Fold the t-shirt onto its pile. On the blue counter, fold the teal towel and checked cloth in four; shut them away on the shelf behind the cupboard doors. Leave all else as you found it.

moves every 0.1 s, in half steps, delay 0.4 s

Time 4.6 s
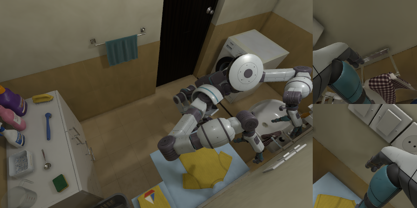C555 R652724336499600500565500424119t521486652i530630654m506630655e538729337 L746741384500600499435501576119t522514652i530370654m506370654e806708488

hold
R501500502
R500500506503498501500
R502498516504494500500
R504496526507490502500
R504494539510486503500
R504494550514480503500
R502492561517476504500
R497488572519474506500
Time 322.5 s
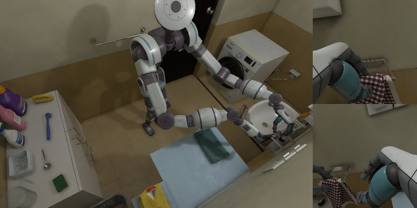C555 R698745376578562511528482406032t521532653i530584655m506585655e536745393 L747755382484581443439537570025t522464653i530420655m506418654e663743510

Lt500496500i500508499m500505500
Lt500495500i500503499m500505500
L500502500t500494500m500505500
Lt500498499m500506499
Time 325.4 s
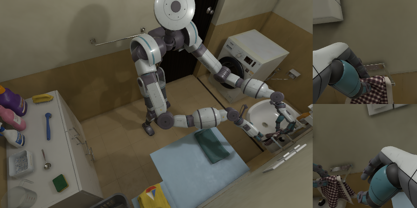C555 R698745376578562511528482406032t521532653i530584655m506585655e536745393 L747750382484580443439537570004t521456653i529434653m506427654e664741510

L500496500t502489496m500502499
L502496499
L500494500
L500494500
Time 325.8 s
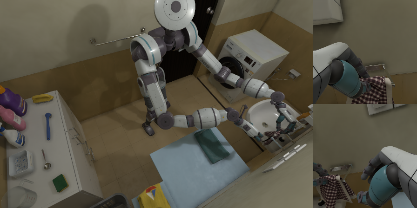C555 R698745376578562511528482406032t521532653i530584655m506585655e536745393 L747749382483580443439537570002t521454653i529434653m506430654e664741510

L500496500
hold
hold
hold
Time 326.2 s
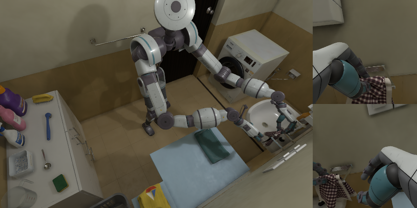C555 R698745376578562511528482406032t521532653i530584655m506585655e536745393 L747748382483580442439538570002t521454653i529433653m506430653e664741510

hold
hold
hold
hold
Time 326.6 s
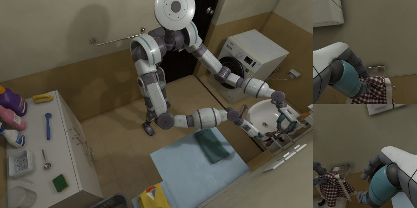C555 R698745376578562511528482406032t521532653i530584655m506585655e536745393 L747748382483580442439537570002t521454653i529433653m506430653e664741510

hold
hold
hold
hold
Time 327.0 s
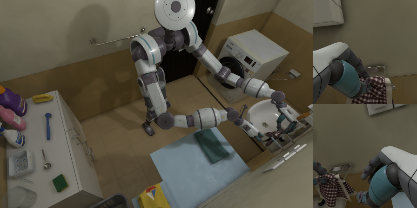C555 R698745376578562511528482406032t521532653i530584655m506585655e536745393 L747748382483580442439537570002t521454653i529433653m506430653e664741510

hold
hold
hold
hold
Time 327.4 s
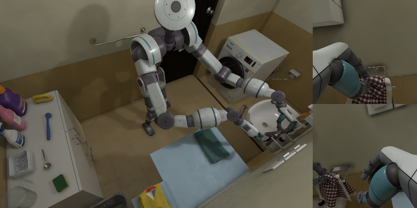C555 R698745376578562511528482406032t521532653i530584655m506585655e536745393 L747748382483580442439537570002t521454653i529433653m506430653e664741510

hold
hold
hold
hold
hold
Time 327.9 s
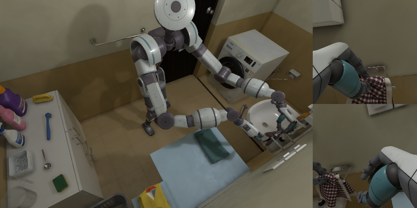C555 R698745376578562511528482406032t521532653i530584655m506585655e536745393 L747748382483580442439537570002t521454653i529433653m506430653e664741510

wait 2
R500502500499500498500i500499500m500498500
R504510499502500495500t500504500i500495500m500495500
R506522498503500492500t500503499i500497499m500498499e497512508
R509532496507500489500t501512497i500492498m500496498
R513542495507500485500t500501500i500498500m500498500
R515550494510502481500t500502500i500498500m500498500
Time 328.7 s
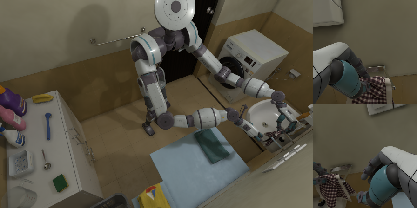C555 R698745376578562511528482406032t521532653i530584655m506584655e536745393 L747748382483580442439538570002t521454653i529433653m506430653e664741510

R517552494509502479500t501509498i500494498m500496499
R519552493509502479500t500499501i500501500m500499500
R519554493509502479500t500503500i500498500m500498500e510538548
R524554495509502479500t499494502i500505502m500502501
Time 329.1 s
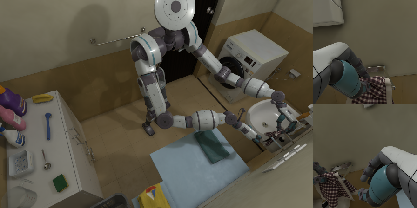C555 R701752375583554514526484405020t522539652i530578654m506580654e535749396 L747748382483580442439537570002t521454653i529433653m506430653e664741510

R529552493509502479500t499496501
R538550494510502481500 L500502500501502502500
R545544494508502482500
R547538495507502485500
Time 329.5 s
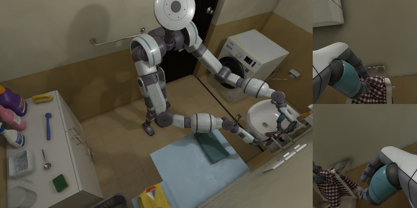C555 R705762374590541517523488404016t522541652i530576654m506578654e536757405 L747748382483580442439537570002t521454653i529433653m506430653e664741510

R545534496506502487500e563498559
R536524495505502490500e557492549
R526516496503502492500e545492541
R515508499e527496526
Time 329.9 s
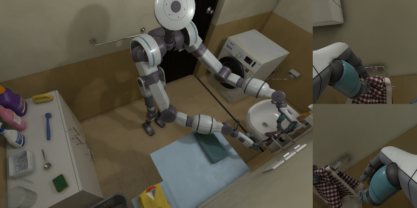C555 R713771372594528519522491403022t521537653i530579655m506579654e544762417 L747748382482580443439537570002t521454653i529433653m506430653e664740510

Re511500513
hold
hold
hold
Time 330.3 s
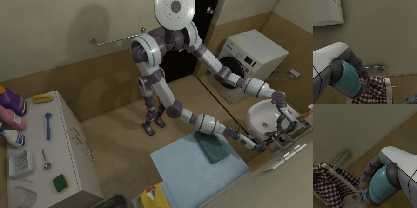C555 R720776372596521519521494402022t521537653i530579655m506579654e556761427 L747748382482580443439537570002t521454653i529433653m506430653e664740510

L500500500
hold
hold
hold
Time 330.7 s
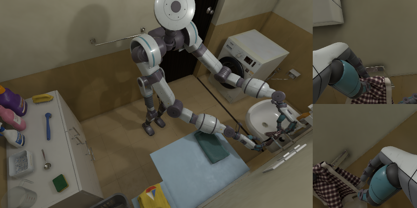C555 R720776372596521519520493402022t521537653i530579655m506579654e557761428 L747748382482580443439537570002t521454653i529433653m506430653e664740510

hold
hold
hold
hold
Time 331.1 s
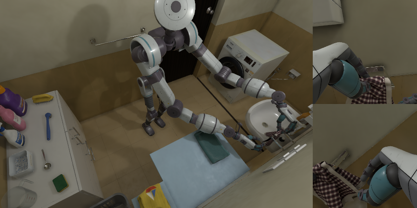C555 R720776372596521519520493402022t521537653i530579655m506579654e557761428 L747748382482580443439537570002t521454653i529433653m506430653e664740510

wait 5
R509500501
R517502504e521488509
R523502509e526486513
R523502509e527486515
R521502505e529486521
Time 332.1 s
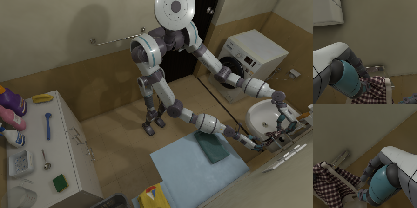C555 R720776372596521519520493402022t521537653i530579655m506579654e557761428 L747748382482580443439537570002t521454653i529433653m506430653e664740510

R522500507e533486524
R522502507e531486525
R521502511e531484527
R521500511500502500500e531482527
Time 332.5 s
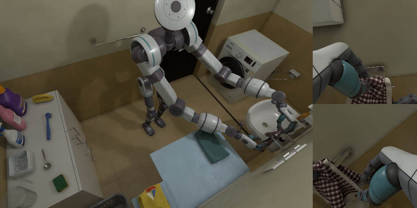C555 R724777373596521519521493402022t521537653i530579655m506579654e562758431 L747748382482580443439537570002t521454653i529433653m506430653e664740510

R521498511e534480528
R521502511
R521504509
R515498507
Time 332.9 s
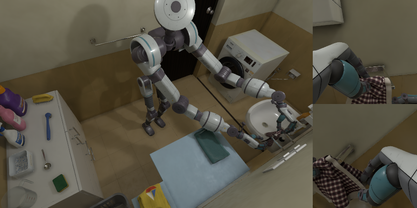C555 R729777374596521519521494402022t521537653i530579655m506579654e568755436 L747748382482580443439537570002t521454653i529433653m506430653e664740510

hold
hold
hold
R500500500
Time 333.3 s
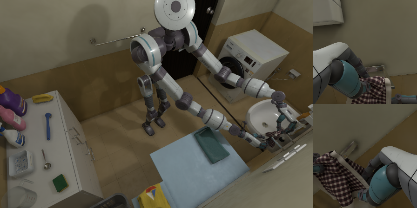C555 R733777376596520518520493402022t521537653i530579655m506579654e575750441 L747748382482580443439537570002t521454653i529433653m506430653e664740510

hold
hold
hold
hold
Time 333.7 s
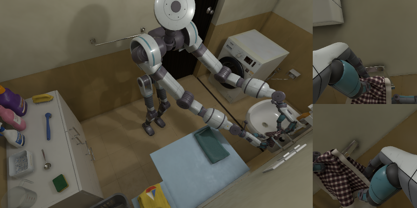C555 R734777377596521518520493402022t521537653i530579655m506579654e576749442 L747748382482580443439537570002t521454653i529433653m506430653e664740510

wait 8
R497500499t500504500i500496500m500497500
Rt500506500i500495500m500495500
R495500498i500494500m500495500
R495498498500498500500t500505500i500494500m500495500
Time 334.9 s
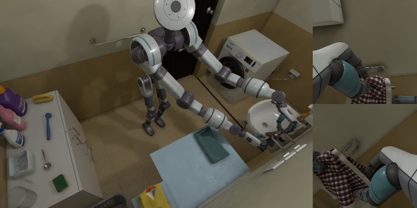C555 R734777377596521518520493402022t521537653i530579655m506579654e576749443 L747748382482580443439537570002t521454653i529433653m506430653e664740510

Rt500505500i500494500m500495500
Ri500494500m500495500
Rt500505500i500494500m500495500
Rt500505500i500494500m500495500
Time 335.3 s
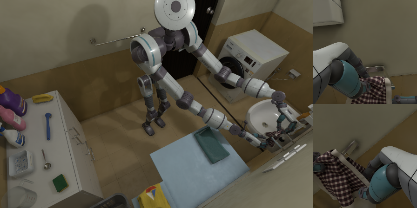C555 R733777377596521518520493402012t521542653i530574655m506575654e576750442 L747748382482580443439537570002t521454653i529433653m506430653e664740510

Rt500505500i500494499m500495500
Rt500505500i500494499m500495500
Rt500507500m500494500
Rt500508498i499494498m500498499
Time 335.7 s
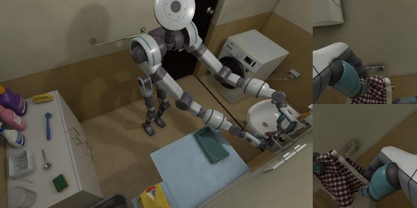C555 R733777377596521519521493402000t522547653i530567655m506569655e574751440 L747748382482580443439537570002t521454653i529433653m506430653e664740510

Rt502519493i499486495m501495497
Rt503530488i498479491m501491495
Rt504533486i498477490m501490495
Rt503531487
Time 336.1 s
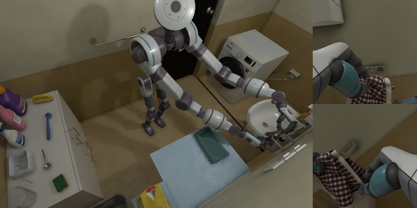C555 R733777377596521519521493402000t521549655i530565656m506563655e574751440 L747748382482580443439537570002t521454653i529433653m506430653e664740510

Ri492483492
Ri494481492
hold
Ri493483492
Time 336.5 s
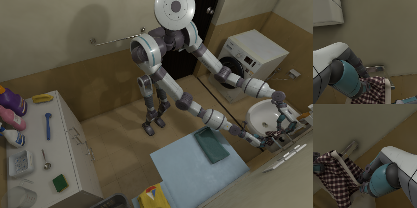C555 R733777377596521519521493402000t521552654i535561655m506562654e574751440 L747748382482580443439537570002t521454653i529433653m506430653e664740510

Ri496480491
hold
hold
hold
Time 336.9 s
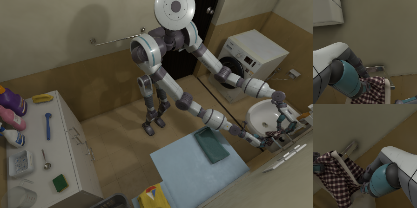C555 R733777377596521519521493402000t519552653i531563655m506562654e574751440 L747748382482580443439537570002t521454653i529433653m506430653e664740510

hold
hold
hold
hold
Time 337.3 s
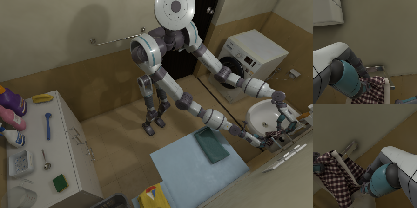C555 R733777377596521519521493402000t519552654i531563655m506563654e574751440 L747748382482580443439537570002t521454653i529433653m506430653e664740510

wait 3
R498498501503502501500 L500502500
R496498506505502502500 L500504500499498498500t501493498i500502499m500499500
R493498509505500502500e469514465 Lt501504500i500492501m500492501
R493500511505500502500e470510460 L498504501t501514501i500483501m500486501
R493498509505500502500 Lt500517501i500482501m500486501
R493498511506500504500 L501502502
R492496512508500505500e472498453 L502500506
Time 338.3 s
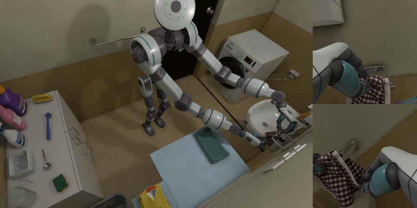C555 R732776377596522518520496402000t519552654i531563655m506563654e572752438 L747748382483580442439537570002t521454653i529433653m506429653e664740510

R490494512510500505500e471492445 L501496508t500502500
R485490512513500506500e467488440 L502490512
R482492515516498509500e466486438 L501486515
R480490516519498510500e466478434 L503482520
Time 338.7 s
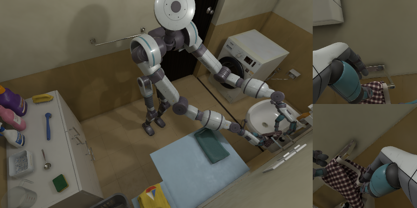C555 R731776380595523519519500402000t520552654i531563655m506563654e567754431 L747749382483580442439538570034t521469653i530414655m506414655e664741510

R479488519519498512500 L504480522
R477484519520498514500 L505476526
R476482522522498513500 L502478527
R475480520521500511500 L502480533499500503500
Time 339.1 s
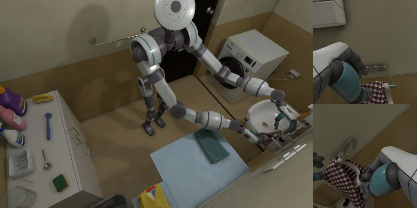C555 R728774383594525521519511402000t520552654i531563655m506563654e560752421 L747747385483580442439538570036t521470653i530414655m506414655e664741512

R475476520521502509500e479488467 L501482536498500505500
R475472520521502509500 L499486541495500508500
R475470518521504509500 L498490546493500511500
R474466516520506507500 L496496553492500514500
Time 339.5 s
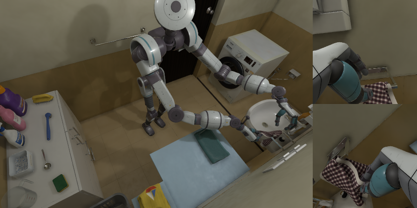C555 R723772387592530526518527405000t520552654i531563655m506563654e554749411 L748742390484580442439538570036t521470653i530414655m506414655e666741516

R474462516519506506500 L495498555491500516500
R472462517519506506500 L494500558490500519500
R473460519519508506500e489496489 L494500558490500519500
R472460517517508506500 L492500559490500519500
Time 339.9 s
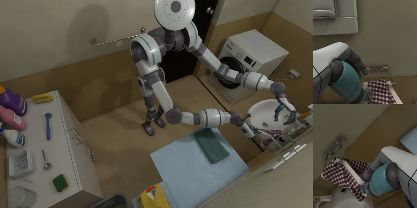C555 R717766391591531527513541410000t520552654i531563655m506563654e550748405 L748739399479577439436536568036t521470653i530414655m506414655e666744523

R474460516517508506500 L490504557490500519500
R471462515519508506500 L487506556490500519500
R471458515519508506500 L484508553490500519500
R469456514517506506500 L481510550490500519500
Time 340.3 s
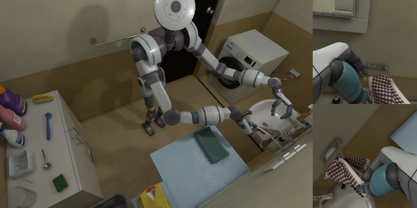C555 R711759395591532527506553416000t520552654i531563655m506563654e547749404 L746739411471569434432533565036t521470653i530414655m506414655e664749532

R469452514517504506500e494490485 L475514548490500519500
R466452513517504506500e494488483 L470518546490500519500
R466450511517504506500e494488485 L466520541490500519500
R464448512517502506500e496488489 L464522539490502519500
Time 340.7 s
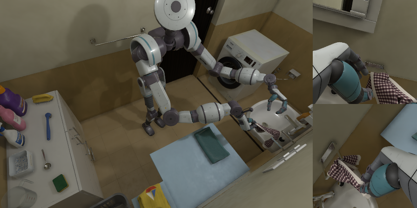C555 R705751398591532526499564423000t520552654i531563655m506563654e546749403 L743739422463560429427529562036t521470653i530414655m506414655e661754541

R466450511517502506500e498488488 L464524541489502517500
R466450511517504506500e500488489 L464524541489500517500
R466452511517504506500 L463524538490500519500
R467450510515502507500 L464522535489500517500
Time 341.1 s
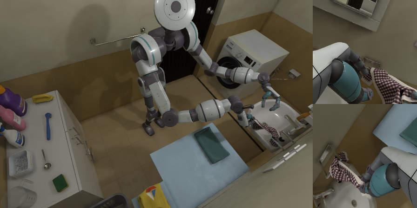C555 R698741401590533527494573432000t520552654i531563655m506562654e544747400 L736742431456549425424524560036t521470653i530414655m506414655e654761548

R469454508515502507500 L465522532491500516500e455532517
R471458507515502505500 L466524528492500514500
R472462506512502504500 L466522524493502511500
R474464505510502505500 L467522521495502510500
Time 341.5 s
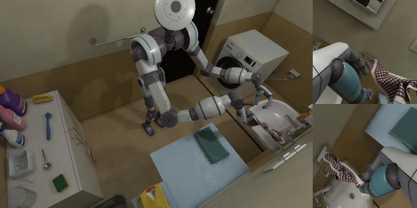C555 R690731404590534529489580441000t520552654i531563655m506562654e544745398 L728747439451538421421519558036t521470653i530414655m506414655e645769555

R476464505510502503500e500486489 L468522518495500510500
R476466505510502503500 L470524516495500508500
R475470503508502503500 L469522514495500508500
R475470503508500503500 L469520514497500508500
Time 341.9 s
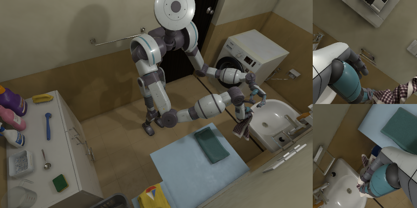C555 R684723405589534531485585449000t520552654i531564655m506562654e544743397 L721751445448529420419515557036t521470653i530414655m506414655e636775559

R475468503510500503500 L469522514497500508500
R476470505510500505500 L470522516496502506500
R476470505508502503500e494476479 L470522516494502507500
R476470505508502503500e485464465 L470522516495500508500
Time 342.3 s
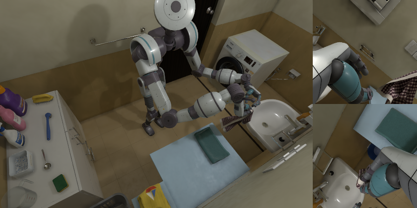C555 R678717406588534532483587454000t520552654i531564655m506562654e544741395 L714755448447523418418512556036t521470653i530414655m506414655e629779562

R477470502508502503500e487470471 L471520513497500508500
R485482499 L480512510
R494494500
hold
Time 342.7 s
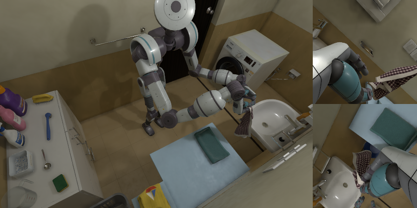C555 R673710407588534533480589460000t520552654i531564655m506562654e543739393 L708760451446518418418510556036t521470653i530414655m506414655e621782565

hold
hold
R500500500502500499500
hold
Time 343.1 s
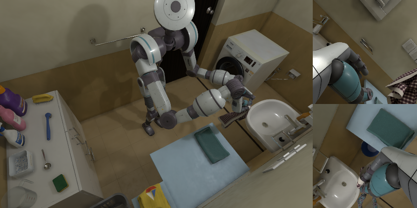C555 R670707407588535534479590463000t520552654i531564655m506562654e542735389 L705762453445515418418508556036t521470653i530414655m506414655e616784566

hold
hold
hold
hold
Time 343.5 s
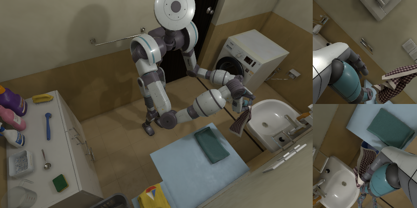C555 R671707407588534534479591463000t520552654i531564655m506562654e542735389 L705761453445515418418508556036t521470653i530414655m506414655e617784566

hold
hold
hold
hold
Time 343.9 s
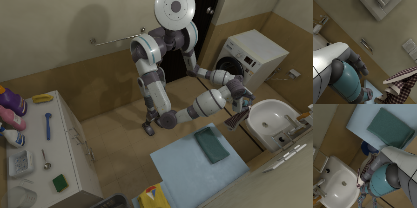C555 R671707407588534534479591463000t520552654i531564655m506562654e542735389 L705762453445515418418508556036t521470653i530414655m506414655e617784566

hold
hold
hold
hold
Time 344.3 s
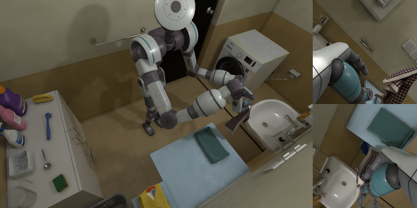C555 R671707407588534534479591463000t520552654i531564655m506562654e542735389 L705762453445515418418508556036t521470653i530414655m506414655e617784566

hold
hold
hold
hold
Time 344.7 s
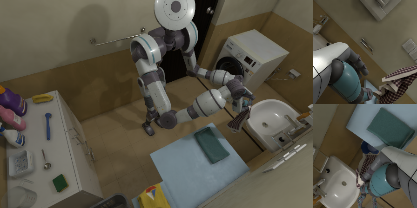C555 R671707407588534534479591463000t520552654i531564655m506562654e542735389 L705762453445515418418508556036t521470653i530414655m506414655e617784566

hold
hold
hold
hold
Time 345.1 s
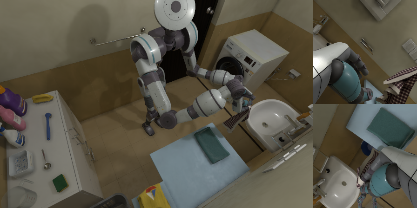C555 R671707407588534534479591463000t520552654i531564655m506562654e542735389 L705762453445515418418508556036t521470653i530414655m506414655e617784566

hold
hold
hold
hold
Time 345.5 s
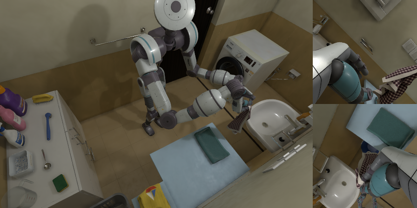C555 R671707407588534534479591463000t520552654i531564655m506562654e542735389 L705762453445515418418508556036t521470653i530414655m506414655e617784566

hold
hold
hold
hold
